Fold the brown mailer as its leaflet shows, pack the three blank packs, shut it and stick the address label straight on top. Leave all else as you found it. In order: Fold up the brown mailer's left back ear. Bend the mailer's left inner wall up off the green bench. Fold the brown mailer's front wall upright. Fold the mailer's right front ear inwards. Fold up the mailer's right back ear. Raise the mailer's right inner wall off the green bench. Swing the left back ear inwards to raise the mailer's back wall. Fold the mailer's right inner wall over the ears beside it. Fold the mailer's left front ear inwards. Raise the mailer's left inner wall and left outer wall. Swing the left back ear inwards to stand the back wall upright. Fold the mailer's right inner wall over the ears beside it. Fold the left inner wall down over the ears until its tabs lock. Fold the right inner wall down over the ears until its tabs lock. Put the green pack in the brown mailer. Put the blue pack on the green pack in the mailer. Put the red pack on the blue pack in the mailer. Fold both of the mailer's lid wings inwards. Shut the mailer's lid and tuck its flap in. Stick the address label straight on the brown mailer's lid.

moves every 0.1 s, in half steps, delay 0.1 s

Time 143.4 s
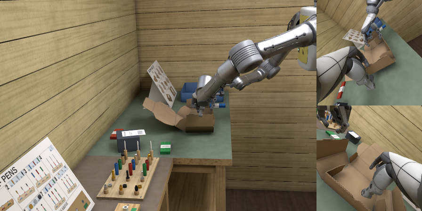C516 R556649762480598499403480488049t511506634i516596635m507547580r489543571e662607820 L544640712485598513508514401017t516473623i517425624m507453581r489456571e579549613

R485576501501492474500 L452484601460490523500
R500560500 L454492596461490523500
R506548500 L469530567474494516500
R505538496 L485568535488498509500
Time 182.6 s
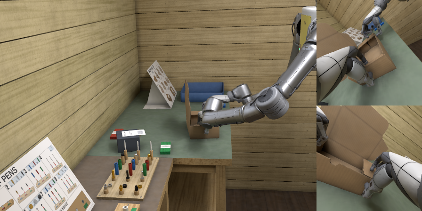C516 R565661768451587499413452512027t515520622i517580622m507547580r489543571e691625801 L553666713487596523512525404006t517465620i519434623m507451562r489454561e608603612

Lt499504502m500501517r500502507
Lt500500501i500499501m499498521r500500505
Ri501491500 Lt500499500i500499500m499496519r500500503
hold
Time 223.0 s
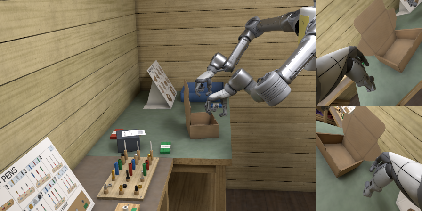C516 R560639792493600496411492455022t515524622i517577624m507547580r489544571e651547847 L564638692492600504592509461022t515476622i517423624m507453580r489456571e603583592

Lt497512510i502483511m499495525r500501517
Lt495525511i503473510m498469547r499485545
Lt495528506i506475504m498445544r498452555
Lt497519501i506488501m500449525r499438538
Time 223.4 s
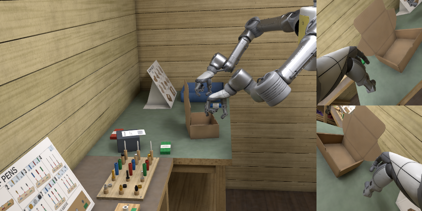C516 R560639792493600496411492455022t515524622i517577624m507547580r489544571e651547847 L564638692492600504592509461049t512490633i519403635m505445611r489457594e603583592

Li504495500m503469507r501449512
Lt500503499i502498499m502484500r501479500
Lr501490499
Ri500501500
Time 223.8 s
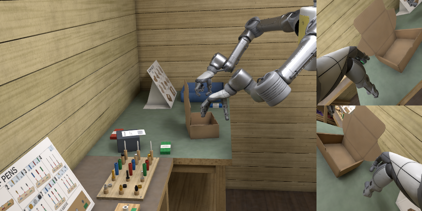C516 R560639792493600496411492455022t515524622i517577624m507547580r489544571e651547847 L564638692492600504592509461102t509509633i524390636m506391636r488392632e603583592

Rt499497504i500506505m499500506r500499502 Lt500501500m500499500
Rt497487510i502517511m498505525r500497516
Rt495475511i504526510m498530546r499511542
Rt495472506i507524505m501554546r498545555
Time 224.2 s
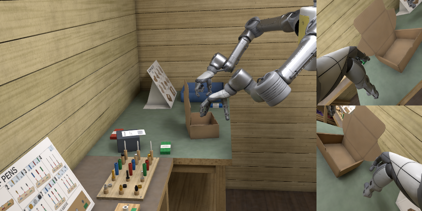C516 R560639792493600496411492455032t514519628i517586631m505547591r489541577e651547847 L564638692492600504592509461104t509510633i525392636m506387635r489387632e603583592

Ri504513501m502558526r500571538
Rt499492499i503506499m501531507r501548515
Rt500497499m500515499r501522500
Ri501501500r500509499
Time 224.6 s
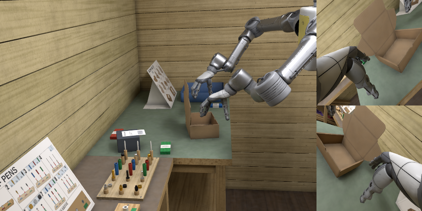C516 R560639792493600496411492455101t509492634i524611635m507607636r488604633e650547847 L564638692492600504592509461104t509510633i525392636m506387635r489387632e603583592

L493500492500498500500t500497501i500497499m500503500r500501500
Rt500499500 L452510469504492499500t501494501i500501499m500506500r500505500
L413516449509486497500i500504499m500509500r500508500e502478478
L388512450511484496500t501496500i500505499m500505500r500504500e491474488
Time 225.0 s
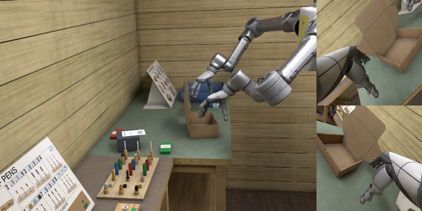C516 R560639792493600496411492455104t509490633i525612635m506612635r489613632e650547847 L559639689492600505593509464099t509507634i524394637m506390635r489389632e604582590

L377502460512482498500t501497499i500500498m500505500r500504500e481478507
L373502468512482498500t501497500i500499499r500504500e476486522
L376508475510482498500t500499500i501500500m500501500e472496534
L381526489510482498500t500494501i500505500m500503500e471514553
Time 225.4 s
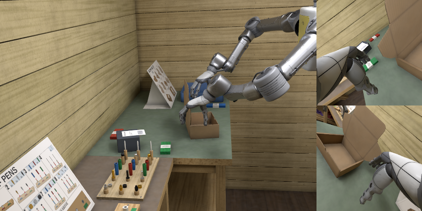C516 R560639791493600496411492455104t509490633i525612635m506612635r489613632e651547847 L534642681495599512597508477088t510501634i524397635m506398635r489396632e601577590

L385544500512480498500t500498500i500501500m500501500e469528573
L391560510512480498500t500497500i500501500m500501500e471538589
L407562513509484501500t500502499i500499500m500499500e475540594
L446538509505490502500
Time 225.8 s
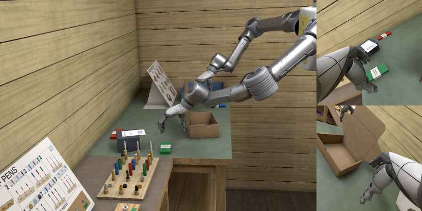C516 R560639792493600496411492455104t509490633i525612635m506612635r489613632e651548847 L508651681497598519599505490083t511498634i525399635m506399635r489398632e594581604

hold
hold
hold
hold
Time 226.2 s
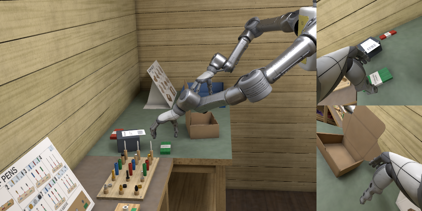C516 R560639792493600496411492455104t509490633i525612635m506612635r489613632e651547848 L501656682495598521600506495085t510500633i525399635m506399635r489398632e593584611

L500500500
L498500501
hold
L502498499
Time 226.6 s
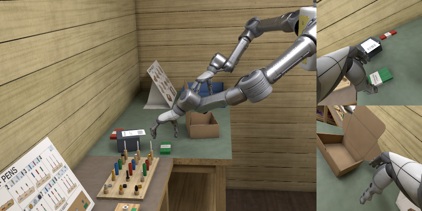C516 R560639792493600496411492455104t509490633i525612635m506612635r489613632e651548848 L501656682495598521600506495085t510500633i525399635m506399635r489398632e593584611

hold
hold
L502504499t500498500m500501500r500499500
L503530501t501494500i500504500m500504500r500503500
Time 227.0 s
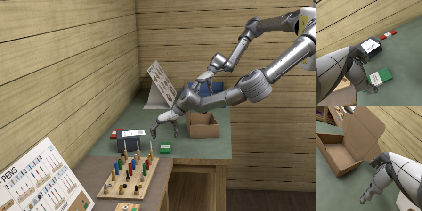C516 R560639792493600496411492455104t509490633i525612635m506612635r489613632e651547848 L501656682495598521600506495085t510500633i525399635m506399635r489398632e593584612

L503554501t501491501i500507500m500508500r500506500
L503558501t502490501i500510500m500510500r500509500
L504548499t502489500i500510500m500510500r500510500
L504534499t502490500i500510500m500510500r500511500
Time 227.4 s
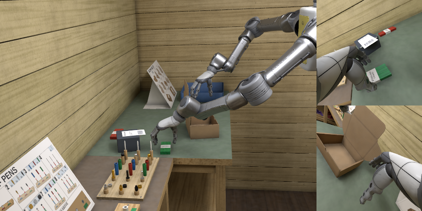C516 R560639792493600496411492455104t509490633i525612635m506612635r489613632e651547848 L501667683495598521600506495065t512489634i525408635m506408635r489406632e595591618

L504522499t501491500i500510500m500510500r500511500
L503514497t501491500i500511500m500511500r500511500
L501508497t500498500i500502500m500501500r500506500
L501506497t501485497i499507499m500502499r500503500
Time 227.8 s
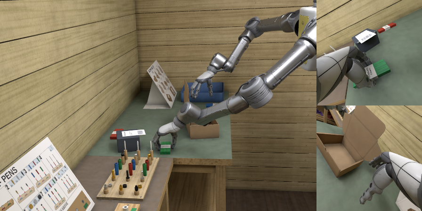C516 R560639792493600496411492455104t509490633i525612635m506612635r489613632e651547848 L501672683495598521600506495046t513481634i525419636m506419635r489418632e596593620

Lt502471493i499513497m500505498r500505499
Lt503466491i499517496m500508498
Lt503466490i499519495m500511497r500506498
Lt503466490
Lt503466490m500510498
Lt503467491i498518496m500509498r500504499
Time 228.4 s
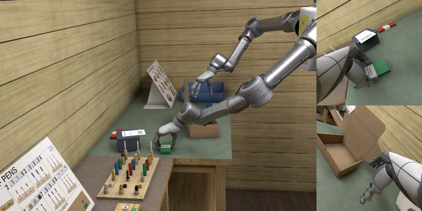C516 R560639792493600496411492455104t509490633i525612635m506612635r489613632e650548847 L501672683496598521600506495042t514479634i525421635m507420635r489420631e595593620

Lt503469491i499517496
Lt502471492i499516497m500508498
Lt502473493i499515497r500504499
L503502497t502474494i499514497m500507498
L503494497t502475494r500503500
L503476497t502475494i499513497
L503440497t502475494e485466471
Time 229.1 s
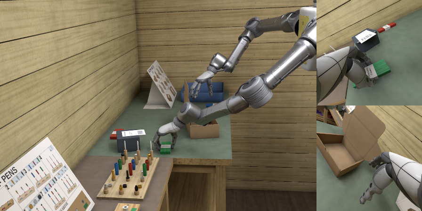C516 R560639792493600496411492455104t509490633i525612635m506612635r489613632e651548847 L501671683495598521600506495043t514479634i525420635m507420635r489419632e596593620

L508410493t502476495r500504499
L523402475502502499500t502476495
L544416458t502475494
L570440459504504499500t502474494m499507499
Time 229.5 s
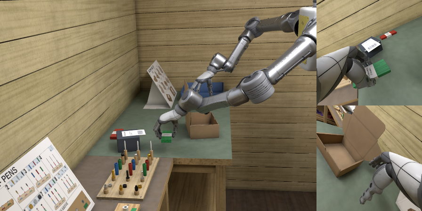C516 R560639792493600496411492455104t509490633i525612635m506612635r489613632e651547848 L504654679495597522600507495043t514480634i525421635m507420635r489420631e594585609

R501498497502500499500 L591462471504504499500t502474494e537482422
L601478486504504499500t502473493i498514497e540492436
R502498499500500500500 L608488499504504499500t502473493e541504451
L611494506504504499500t502473493e544512458
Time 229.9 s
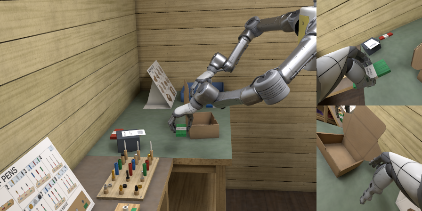C516 R560639792493600497411492455104t509490633i525612635m506612635r489613632e650547847 L523646674495597524599507493043t514479634i525421635m506420635r489420631e602581591

L610494509504504499500t502474493e542514463
L609494513504504499500t502474494e538514471
L604494521504504499500t502474494
L584496550503504497500t502474494
